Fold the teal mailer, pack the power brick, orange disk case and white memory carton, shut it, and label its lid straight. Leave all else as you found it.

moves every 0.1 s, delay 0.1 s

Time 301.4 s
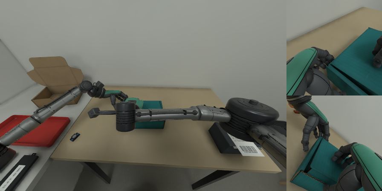C539 R486589325500598520504480598060t514508624i521582625m504585625r487579622l473579610e570552291 L470599350549582470447500415069t515496624i522414626m504411625r488410622l472410609e397566269 E500529

R500506496495500500500t501493500i500513500m500509500r500514500l500512499 Li499500500
R500506496497500500500t501496500i500509500m500508500 Li499499500
R500507497498500500500i500501500m500506500l500503499
R500506498l499503499 Li500499500
R500504500 Li500498500
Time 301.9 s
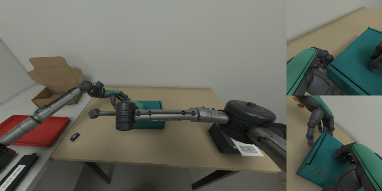C539 R485592323500599514503486599078t515501624i521594625m504595625r487593622l473592608e570554291 L470599350549582470447500415069t515496624i521413626m504411625r488410622l472410609e397566269 E500529

R500503500
Rm500501501
R500503501m500500501
Ri500499500
Rt500501500m500499501l500499500 Lt500498500i500501500m500501500r500501500l500501500
R501494503t500506500i500493500m500493501r500495499l501494502e501494502 L493494503t500494500i500504500m500505500r500505500l500504500
R501481506t500512500i500488500m500487501r500489499l500490502e501488504 L484484506500499500500l500504500e494490501
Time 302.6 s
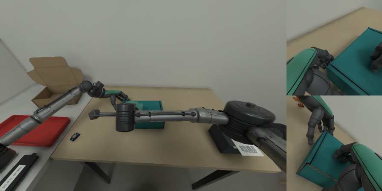C539 R485592323500599515504485599078t515501624i521593625m504595625r487593622l472594608e570555291 L470599350549582470447500415070t515496624i521411626m504411625r488410622l473410609e397566269 E500529

R508471513503498501500t500511500i500488500m500488500r500489500l500486501 L479471507t500494500i500504500m500505500r500505500l499501499e491484501
R519470517508496502500t500511500i500488500m500488500r500488500l500488500 L478460504500499500500t500495500i500504500m500505500r500505500l499498499
R530478520513495503500t500510500i500488500m500488500r500488500l500490500 L482453501501501501500t500496500i500505500m500505500r500505500l499497498
R536489521516494503500t500509500i500493500m500488500r500489500l500495500 L487451498502503502500t500496500i500505500m500505500r500505500l499493498
R537495521517494503500t500508500i500495500m500495500r500495500l500495500 L493461496504508503500t500496500i500505500m500505500r500505500l499492498
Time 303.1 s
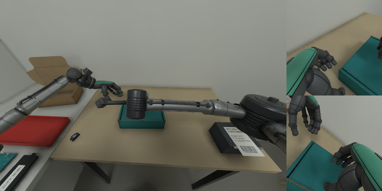C540 R493580330497597524499476597045t515516625i521575625m504578626r487577622l473577609e580548290 L460582352549582471448501415054t515487624i521418626m504419625r488418622l473418611e394558270 E500529

R537497521517494503500t500503500i500497500m500496500r500497500e547498474 L499477493506513504500t500496500i500505500m500505500r500505500
R537497520517494503500t500500499i500499500m500499500e545497470 L503490493508515504500t500496500i500505500m500505500r500505500
R538497518517493503500t500505499i500496499m500496499 L505497493508515504500t500496500i500505500m500505500r500505500
R538498513517493502500t500501500i500499500m500499500 L506499492508516504500t500496500i500505500m500505500r500505500
R538498507517494502500t500507499i500496499m500498499 L506500491508516505500i500506500m500505500r500505500
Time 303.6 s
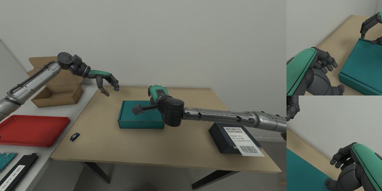C540 R512578342488584552491447584032t515523624i521569625m504570625r487570621l473572609e604548275 L459571349537589472431506428041t515482624i521425626m504426625r488426622l472410609e394554272 E500529

R538499499517494503500t500499500i500501500m500501500 L505500492509516505500t500497500i500506500m500505500r500505500
R538500491516493503500 L505500492509515505500t500497500i500506500m500505500r500505500
R538501484517493503500i500502501 L505499491508515505500t500497500i500506500m500505500r500505500
R538501480517494503500t500499501 L506499491508516505500t500497500i500506500m500505500r500505500
R532501481514494503500 L506500491508516505500t500496500i500506500m500505500r500505500
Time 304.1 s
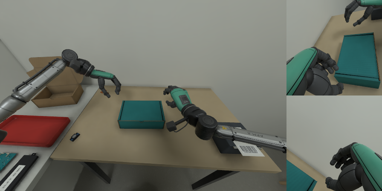C540 R532576341477564573485423562029t515525624i521569625m504569625r487570621l473572609e621548251 L461572345521595478413508452028t515477624i521434626m504434625r488433622l472410609e396554274 E500529

R524500485511495502500 L505500492508515504500i500506500m500505500r500505500
R514500492507497501500 L504500492508515504500t500496500i500506500m500505500r500505500
R505500497 L504500492509516505500t500496500i500506500m500505500r500505500
L505500492509516505500t500496500i500506500m500505500r500505500e501495503
L506500491508515505500t500496500i500506500m500506500r500506500
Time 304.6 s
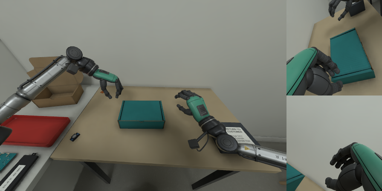C539 R542576335470550581484414548030t515524625i521569626m504570625r487570621l473572609e625544237 L463572341507599490402505480015t515472624i521443626m504442626r488441622l472410609e398553276 E500529

L504500492507513504500t500496500m500506499r500506500
L503500494505510503500t500496500i500503499r500505500
L502500496503506502500t500496500m500503500
Lt500496500
R500500500 Lt500496500
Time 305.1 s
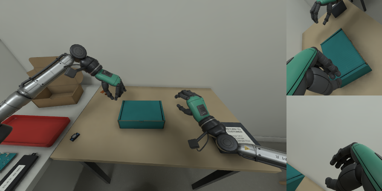C540 R542576335470550581484414548030t515524625i521569626m504570625r487570621l473572609e625544237 L465572338499600500400499501002t515466624i521450625m504449625r488449622l472410609e398552277 E500529

Lt499496500
Lt499496500
L499500500t500496500
L496500501t500495500 B499499498
L493500502500499500500t500497499i500502500 B497499495
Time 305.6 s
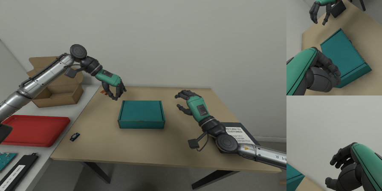C540 R542576335470550581484414548030t515524625i521569626m504570625r487570621l473572609e625544237 L465572338499600501400499502000t515461625i521449625m504450625r488449622l472410609e398552277 E500529

L492499502500498500500t501490496i500506498m500502498 B495498492
L489499502500498500500t502483493i499511496m500504498 B494498491
L486499503500497500500t502485494i499509496 B493497489
L484500504500497500500t501496499i499504499m500501500 B492496487
L482500505500497500500t501498500i499503499m501500500 B491496484
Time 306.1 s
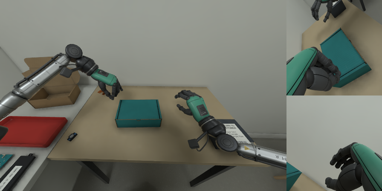C540 R542576335470550581484414548030t515524625i521569626m504570625r487570621l473572609e625544237 L460572340499600501400499498000t514457623i521449626m504451625r488449622l472410609e396552276 E500529

L480499504500497500500t501499499i500503499m501500500 B490496483
L477499504500496500500i500502499m500500499 B489495481
L475500504500496500500m499500500 B488494480
L475500505500496500500 B487495479
L474499505500496500500t501496499 B487495478
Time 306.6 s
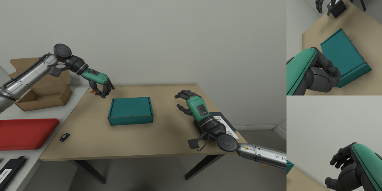C540 R542576335470550581484414548030t515524625i521569626m504570625r487570621l473572609e626544237 L449572342500600500400500492000t514460624i521451625m504451624r488449622l472410609e393551272 E500529

L471499504500495500500 B487494477
L470500504500495500500t501496499 B486493476
L471500504500495501500e491494492 B485494476
L471499503500495501500 B485494476
L469499502500495500500 B486494476
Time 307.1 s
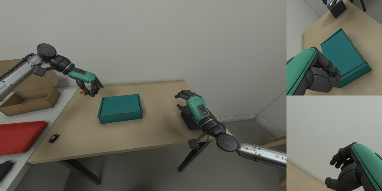C540 R542576334470550581484414548030t515524625i521569626m504570625r487570621l473572609e625544237 L434572345500600500401500483000t514461624i521452625m504450625r488449622l472410609e389549268 E500529

L469500502500495500500i501499500 B486494476
L471500502500495500500 B486494476
L472500501500496500500 B486494477
L473500500500496500500 B487494478
L474499500500496501500 B487494479
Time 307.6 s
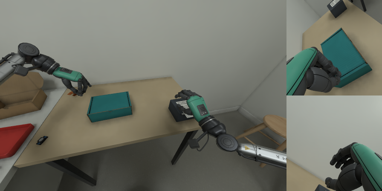C540 R542576334470550581484414548030t515524625i521569626m504570625r487570621l473572609e625544237 L418572346500600500403500475000t514461624i522452625m504450625r488449622l472410609e385547264 E500529

L475500500500496501500 B488495480
L477500499500496500500i500498500 B489496481
L479500499500496500500t500497499 B490496483
L482500499500497500500 B491496485
L485499499500498500500 B492496487
